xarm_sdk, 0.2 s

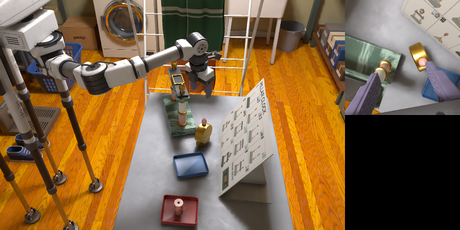R 855 76 249, 8 13 -99, 86 -51 0, 68. Camera 1057 -924 1005, -23 72 -66, 96 29 -2
arm.set_servo_cartesian([854.9, 75.9, 249.0, -179.9, -8.8, 59.4])
arm.set_gripper_position(525)

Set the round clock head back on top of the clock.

arm.set_servo_cartesian([863.5, 35.6, 217.8, -180.0, -13.3, 64.4])
